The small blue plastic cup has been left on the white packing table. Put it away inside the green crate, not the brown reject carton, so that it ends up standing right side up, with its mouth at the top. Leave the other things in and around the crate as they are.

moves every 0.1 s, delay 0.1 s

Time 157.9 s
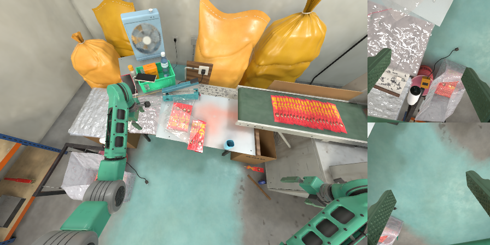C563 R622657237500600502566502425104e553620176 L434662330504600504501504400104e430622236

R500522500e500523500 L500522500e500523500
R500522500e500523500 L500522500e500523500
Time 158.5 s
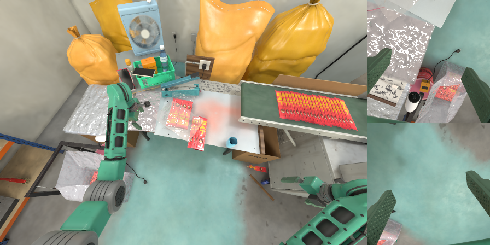C563 R622657237500600502566502425104e553620176 L434661330504600504501504400104e430622236

R500515500e501519501 L500515500e500520501
R500508500e501512501 L500509500e500513501
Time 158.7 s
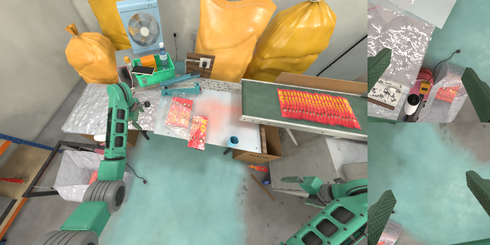C563 R622656237500600502566502425104e553619176 L434660330504600504501504400104e430621236

hold
hold
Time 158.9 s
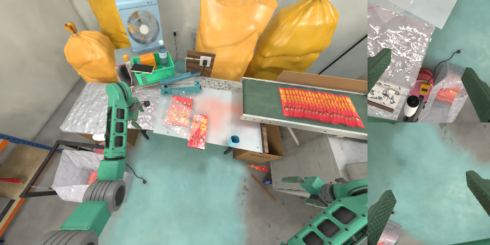C563 R622655237500600502566502425104e553619177 L434660330504600504501504400104e430620236

R500501500
hold
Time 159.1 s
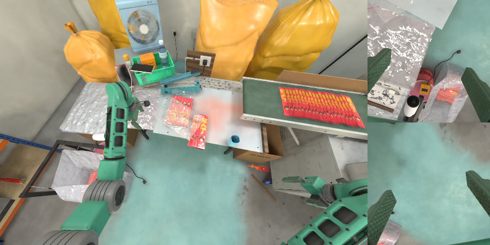C563 R622655237500600502566502425104e553619177 L434660330504600504501504400104e430621236

hold
R492500510503498498484
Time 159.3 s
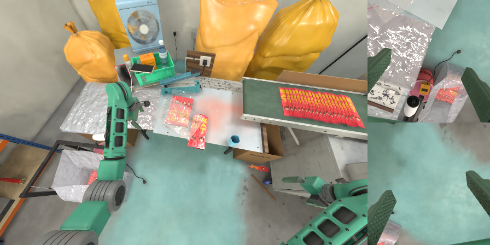C563 R622656237500600502566502425104e553619177 L434660330504600504501504400104e430621236

R483500521506495496500
R472500532509493494500
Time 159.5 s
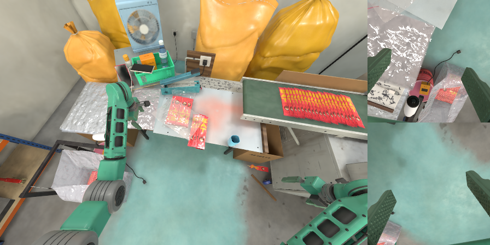C563 R619655240502600506569503427104e551620175 L434660330504600504501504400104e430621236

R467500538511491493500
R465499543512490492500
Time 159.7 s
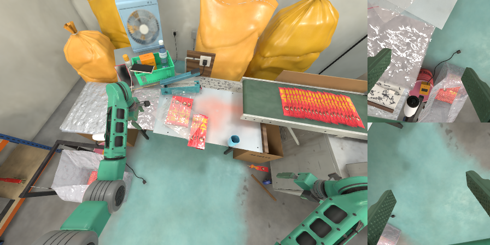C563 R613655247507599512573504431099e548622173 L434660330504600504501504400104e430621236

R464498545513490491500
R463498545513490491500
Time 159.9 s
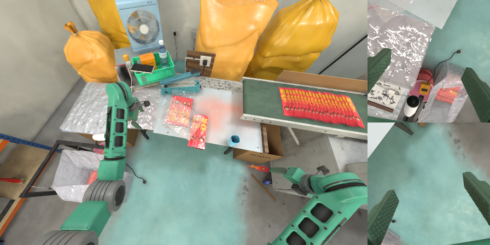C563 R606655256512597521578504437088e546624171 L434660330504600504501504400104e430621236

R461498545514490492500
R462498545513490492500
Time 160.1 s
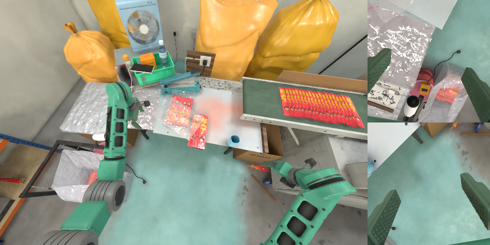C563 R601655263515595528581504441088e544625168 L434660330504600504501504400104e430621236

R462498545513490492500
R463497545514489491500
